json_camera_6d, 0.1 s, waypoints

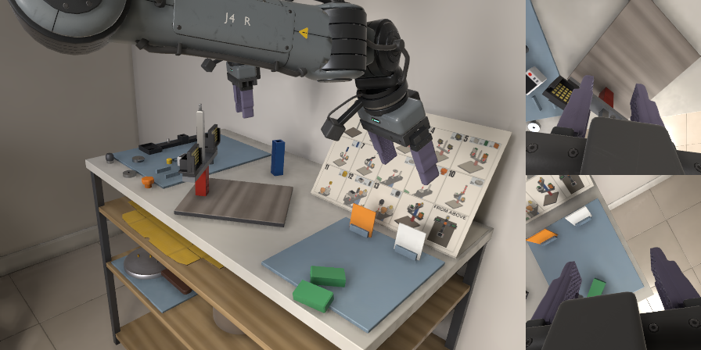R 231 -18 659, 44 71 55, 44 37 -82, 80. L -48 -171 1078, 6 89 46, 36 41 -84, 44. Base. Camera 511, 4 -92 -39
{"right": {"position": [0.231, -0.018, 0.659], "rotation": [0.784, -0.603, 0.145, 0.435, 0.369, -0.821], "gripper": 0.080}, "left": {"position": [-0.048, -0.171, 1.078], "rotation": [0.929, -0.220, 0.296, 0.364, 0.408, -0.837], "gripper": 0.044}, "base": [0.000, 0.000, 0.000]}

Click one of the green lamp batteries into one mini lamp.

{"right": {"position": [0.231, -0.019, 0.659], "rotation": [0.782, -0.605, 0.147, 0.439, 0.369, -0.819], "gripper": 0.080}, "left": {"position": [-0.048, -0.171, 1.078], "rotation": [0.930, -0.222, 0.294, 0.363, 0.406, -0.839], "gripper": 0.044}, "base": [0.014, -0.091, -0.124]}
